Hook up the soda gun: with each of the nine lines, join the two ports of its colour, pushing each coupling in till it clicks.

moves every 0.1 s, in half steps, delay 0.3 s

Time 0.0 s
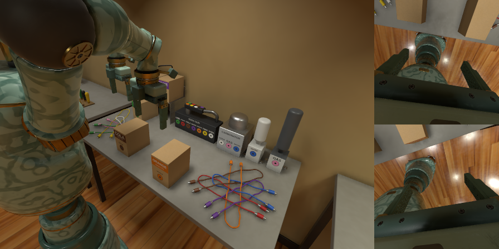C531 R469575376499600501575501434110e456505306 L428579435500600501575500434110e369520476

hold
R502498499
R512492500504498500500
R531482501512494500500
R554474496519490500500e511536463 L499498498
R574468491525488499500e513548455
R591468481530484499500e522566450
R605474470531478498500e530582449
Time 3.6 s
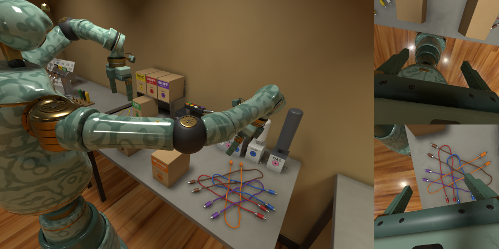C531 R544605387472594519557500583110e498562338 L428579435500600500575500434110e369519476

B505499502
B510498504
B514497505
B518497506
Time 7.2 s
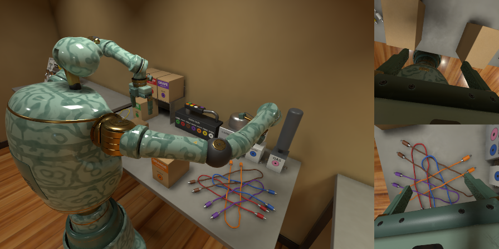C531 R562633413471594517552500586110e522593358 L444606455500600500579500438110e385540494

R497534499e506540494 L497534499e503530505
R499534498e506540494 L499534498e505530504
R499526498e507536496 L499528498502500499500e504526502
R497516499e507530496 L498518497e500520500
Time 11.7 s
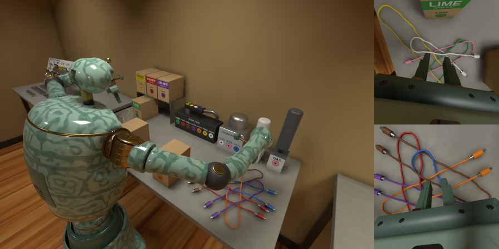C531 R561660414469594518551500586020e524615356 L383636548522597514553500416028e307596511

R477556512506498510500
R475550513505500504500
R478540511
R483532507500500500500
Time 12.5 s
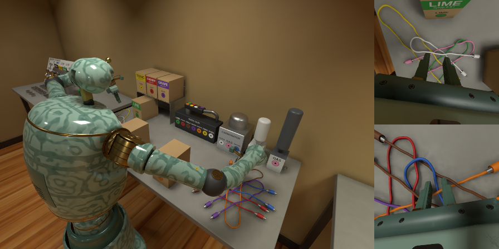C531 R553680418457587525550500587020e522624357 L383636548522597514554500416028e307596511

hold
hold
R499500498500500500480
hold
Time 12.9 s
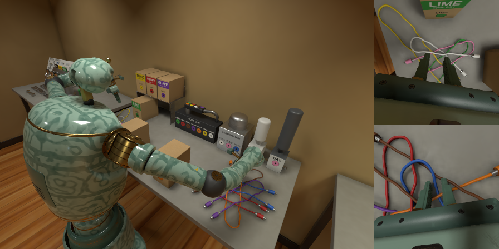C531 R552682418457587525550500587020e522625357 L384636548522597514554500416028e307596511

hold
R500498500
hold
hold
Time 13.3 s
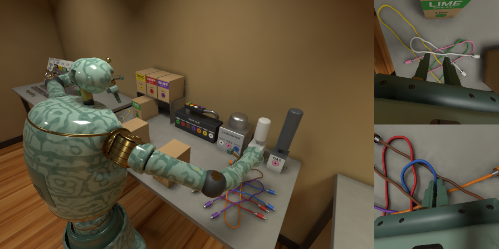C531 R552682418457587525550500587005e522625357 L384636548522597514554500416028e307596511

R498492501
R495486503
R486482511500502500500
R476480521500506500500
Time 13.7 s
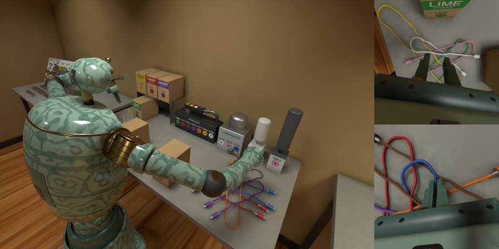C531 R552682418457587525550500587005e522625357 L384636548522597514554500416028e307596511

R467484534501510502500
R458492543501512502500
R454496548501514502500
R454498553501514502500
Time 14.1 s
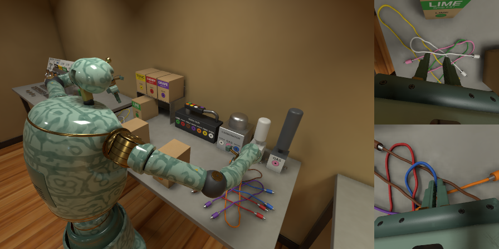C531 R549679421458587525551500586005e522624355 L384636548522597514554500416028e307596511

R454498555500514500500
R457498558500512500500
R462498557500512500500
R462500557502512499500
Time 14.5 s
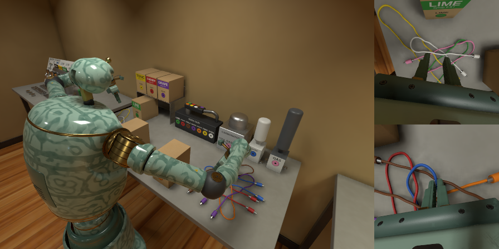C531 R540678432460586530560500580005e522624355 L384636548522597514554500416028e307596511

R463500555502512499500
R464498549500510500500
R475498536500508500500
R484498524
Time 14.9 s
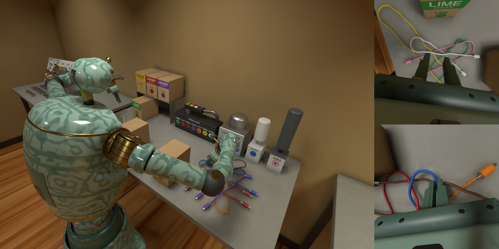C531 R531678444463587533567500574005e522627360 L384636548522597514554500416028e307596511

R491498512503502501500
hold
R499500498
hold
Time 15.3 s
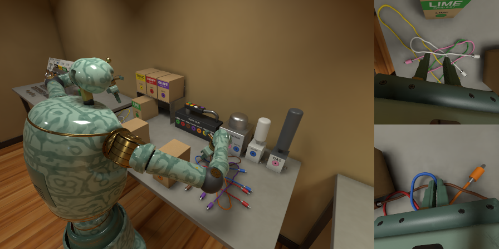C531 R525678453465587535571500570005e522629364 L384636548522597514553500416028e307596511

hold
R500506500
R500512500
R500514500
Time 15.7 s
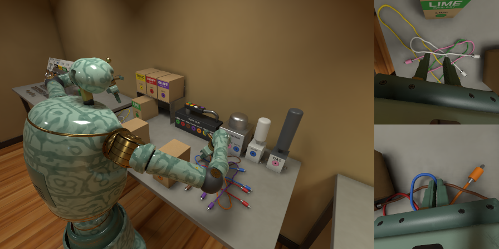C531 R525678453465586536571500570005e522629364 L384636548522597514553500416028e307596511

R500512500497500499511
hold
R498502501
hold
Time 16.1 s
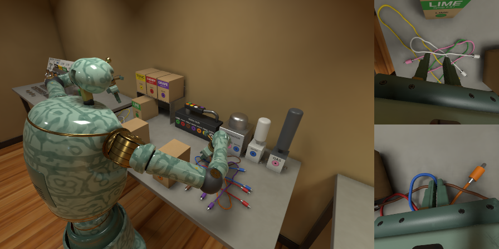C531 R525680453465586536571500570005e522630364 L384636548522597514554500416028e307596511

hold
hold
R499498498500500500503
R501490497
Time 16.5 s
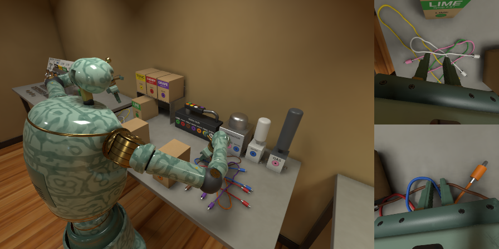C531 R525681453465587535571500570016e522630365 L384636548522597514554500416028e307596511

R504478495499502498506 L502500499
R508458493497502495500 L511502496500506500500
R510440489494500494506 L524506490502514499500
R507432491493502492500 L544512483501524497500
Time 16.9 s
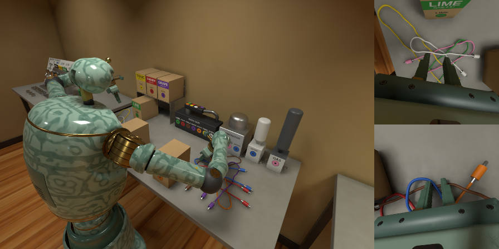C531 R525680453465587535571501570019e522630365 L384636548522597514554500416028e307596511

R499428498491508493500 L565520476501532497500
R485424509491518493500 L581524468501542497500
R467422519494528494500 L591528465501548497497e562492533
R456420528494534494500e509460523 L597530464500550496500e570492533
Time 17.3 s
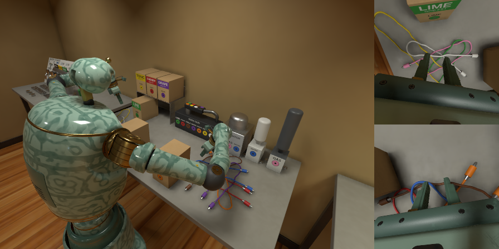C531 R527668451469590532572500569030e523624364 L389638546524596512544500410028e310595513

R448422533492540495500 L599530463501552495497
R438432532494546497500 L598528461500552493500
R428446531496550498500 L598530461499552494500
R418462530497556499500 L599530463500552496500
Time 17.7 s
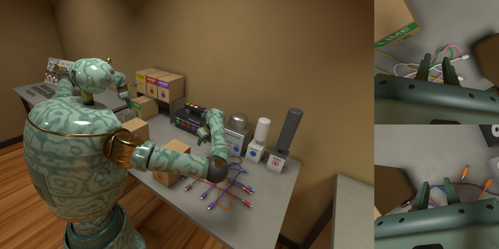C531 R521652455480593532584500554030e525617367 L408644539528596503512500401025e323594520

R409476526500560500500 L596530462500552496497
R405482524503562501500 L596528462500552496500
R405482524503562501500 L594528463500550496500e600522501
R409484523501560502500 L583526467500544496500e590520495
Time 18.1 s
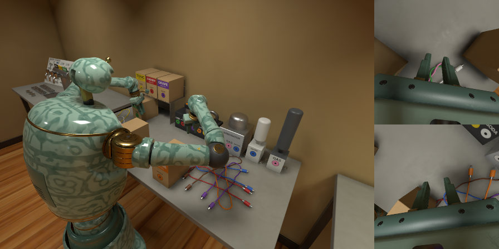C531 R505640462494594533598499520030e526608377 L430651530529595491473500404024e342596525

R414484520501556502500 L570520470498538497500
R436488514500542500500 L549514480498526497500
R460492507500528500500 L530508487501516497500
R480496502 L514502492501508497500
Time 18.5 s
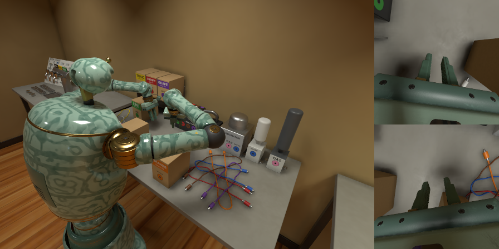C531 R484636468509594533597499474030e524597394 L450657522526594480439500421021e364601525

R493498500501502502500
L500498500500500500500
hold
hold
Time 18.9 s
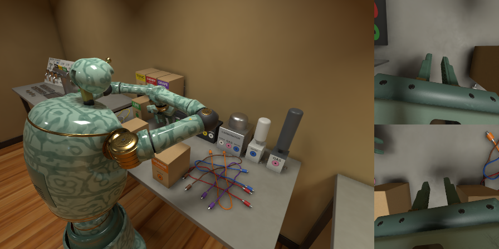C531 R475635470517594529588499453030e519588404 L457659519524594475428500430021e373604524

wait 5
L497498499 B500498500
B499492500
B498483500
B496475500
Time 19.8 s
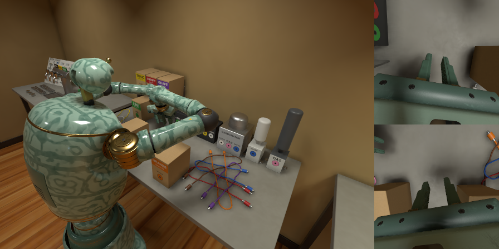C531 R475635470516594530589500453030e519589404 L458659519524594475428500430021e373604524

B495467500
L501498497 B494459500
B494453500
B493449500
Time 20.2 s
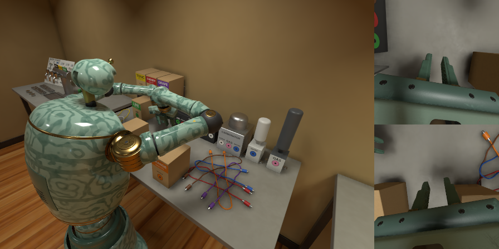C531 R479635465516594529589499453030e523589399 L462659515524594475428500430021e377604519

B492444500
B492442500
B492440500
B492441500
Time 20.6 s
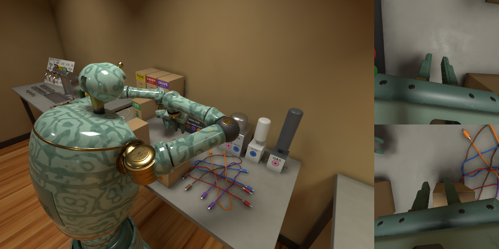C531 R493635451516594530589499453030e538589385 L476659500524594475428500430021e391604504

B492443500
B493446500
B493450500
B493454500
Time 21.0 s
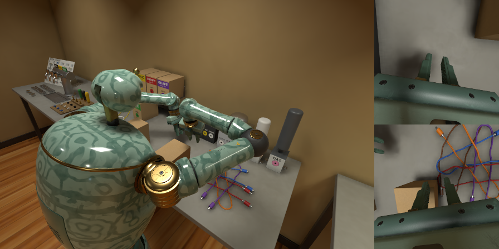C531 R512635432516594530589500453030e556589366 L495659481524594475428500430021e410604485

B494460500
B496468500
B497476500
B498484500
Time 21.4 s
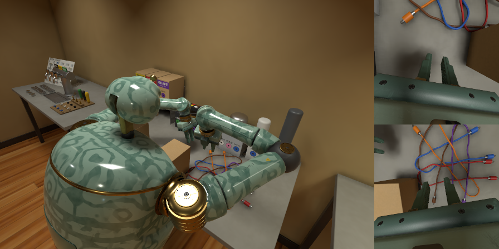C531 R528635415516594530589500454030e572589350 L510659465524594475428500430021e425604469

B499492500
hold
hold
hold
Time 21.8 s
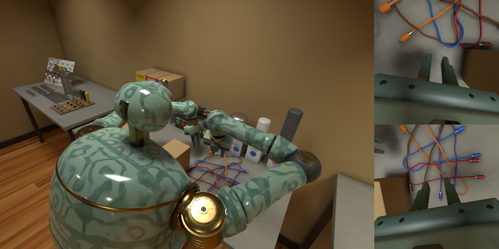C531 R536635407516594530589500454030e580589341 L518659457524594475428500430021e434604461

hold
R501514497500498500500
R500532500500496500503 L499500498500498500500
R502556499498492501500 L505506492499492498500
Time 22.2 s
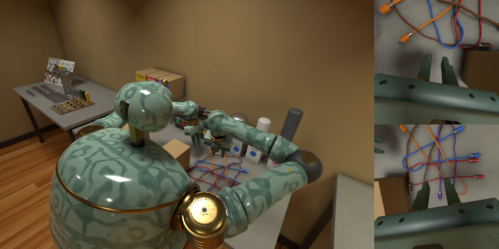C531 R536635407516594530589500454030e580589341 L518659457524594475428500430021e434604461

R503578498498488501500 L513512483498482497503
R504590500498486501500 L523522472498468497500
R504596500498486501500 L531532463497458495500
R505592501498490501500 L533542462496460493500
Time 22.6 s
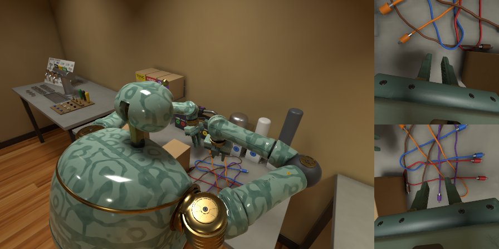C531 R536642407515594529590500457033e581594341 L519660456525594476430500428021e434605461

R505586504498492501503e497572490 L530548468497470495500
R506576510500494500500 L526550478498482497500
R505564513 L521548485
R504548514 L517538493
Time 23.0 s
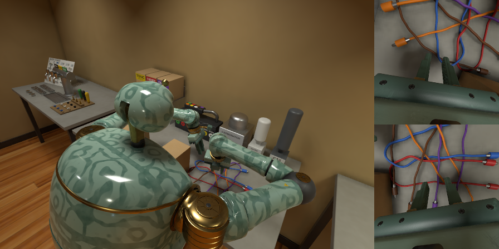C531 R537662407511595529594500465033e582610339 L525667449534592482452500412024e435607460

R503538512 L510530494
R502526508 L507522496
R502514503 L505512497
hold
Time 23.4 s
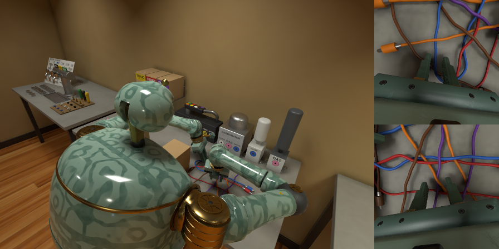C531 R538677410510595529595500468036e580621339 L531677445537591483460500408024e440613458

R497500499500500500472 L499500498500500500476
hold
hold
hold
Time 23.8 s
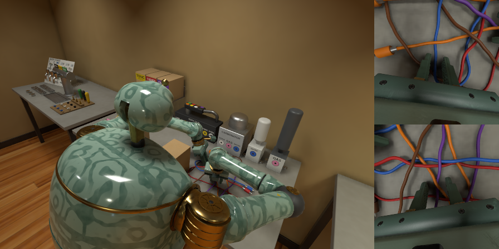C531 R539681411510595530595500468036e580624339 L532681445537591483460500409024e441615458

hold
R500498500500500500497
R500498500500500500506
hold
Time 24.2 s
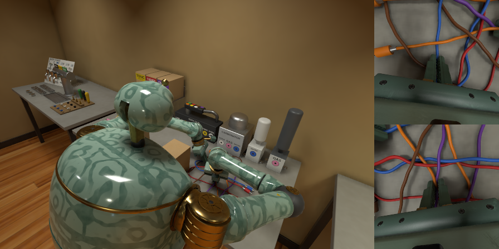C531 R539681411510595529595500468009e579624339 L532681445537591483460500409005e441615458

hold
R499500498
hold
hold
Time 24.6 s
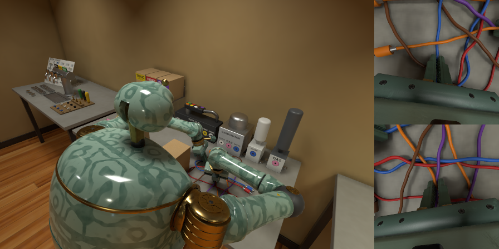C531 R539681411510595529595500468009e580624339 L532681445537591483460500409005e441615458

hold
R502498496500500500490 L495496503
R504498495 L490494506
R508496493 L482490513
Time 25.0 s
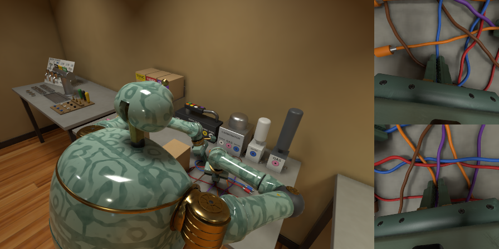C531 R539681411510595530595500468009e580624339 L532681445537591483460500409005e441615458

R513496490 L475490520502502499500
R516494488 L466494525502504499500
R515494486 L461496528500506500500e467494510
R517494485 L458498532499506503500
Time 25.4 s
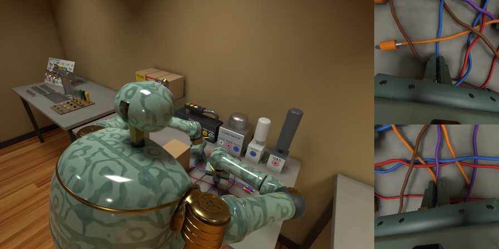C531 R540681410510595530595500468006e580624338 L529679447537591483459500409005e439615458

R517496485 L457498533501506502500
R515496486 L457498533500506500500
R513496487 L458500532500506500500
R511496491 L460500531501506502500
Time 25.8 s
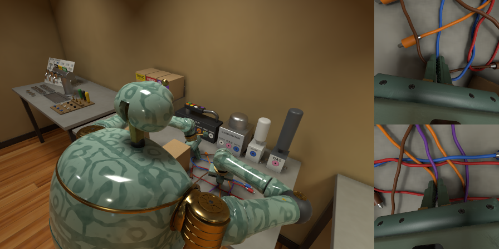C531 R544680408510595530595500468006e582623334 L521679453536591482456500410005e431614461

R508496493 L464500526501506502500
L475498520
L483498515500502500500
L491498508
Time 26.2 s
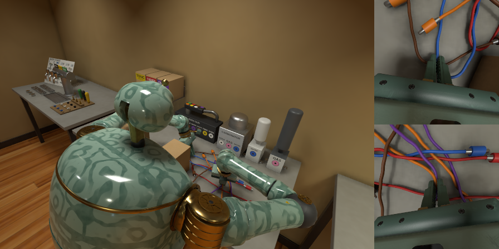C531 R546679406510595530595500468006e583622330 L512679460536591480452500412005e423614462

hold
R501500497
hold
hold
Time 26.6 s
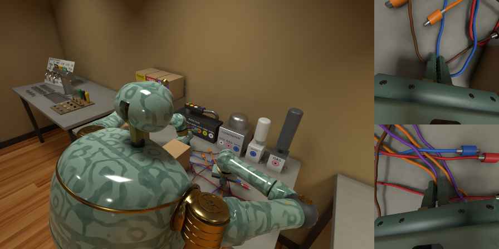C531 R547679405510595530595500468006e583622330 L509679462536591480450500413005e420615462

hold
hold
hold
R502498499 L498492501
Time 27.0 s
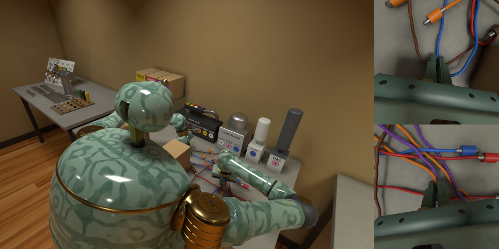C531 R547679405510595530595500468006e583622330 L509679463535591480450500413005e420615462

R503498498 L495486503
R504498495 L488480507
R505500492 L482476513500502500500
R508500493 L475480520500504500500
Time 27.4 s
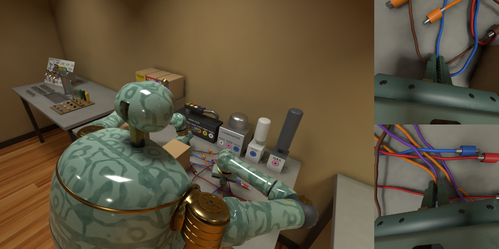C531 R547679405510595530595500468006e583622330 L509678463535591480450500413005e420615462

R509498492 L466488529500504500500
R509498492 L460494535500506500500
R507498491 L457498537501506502500e475494501
R507500491 L456498535501506502500e475494501
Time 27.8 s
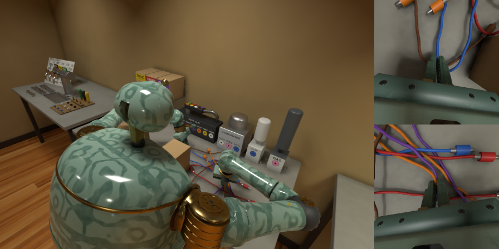C531 R548679404510595530595500468006e584622328 L504674466535591479449500414005e416613463

R509498492 L456498535500506500500e477498500
L460498535500506500500
R502498496 L463498531501506502500
L471500522501504502500
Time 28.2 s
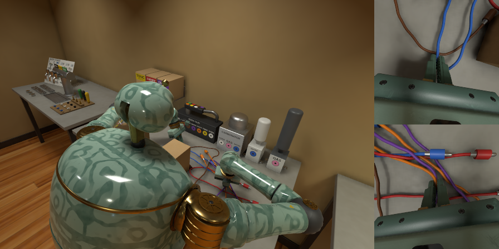C531 R550679403510595530595500468006e584622326 L496674474534591478445500416005e410612463

L481500516500504500500
L491498508
hold
hold
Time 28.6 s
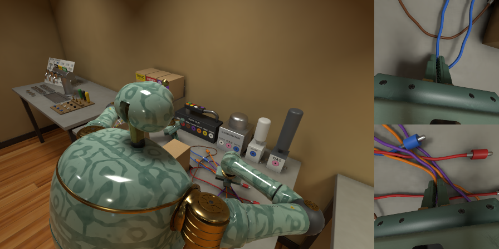C531 R550679402510595530595500468006e584622325 L489674480533591476442500419005e406612462

hold
hold
L491498505
L485498514
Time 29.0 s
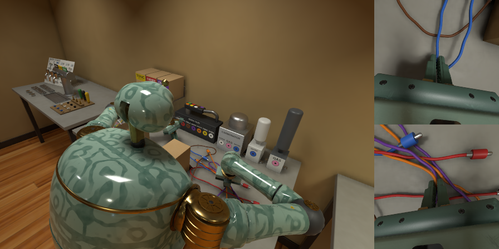C531 R550679402510595530595500468006e584622325 L488674481533591476441500419005e406612462

L471500526500502500500
L462500534
L456500540501502502500
L454500544501504502500
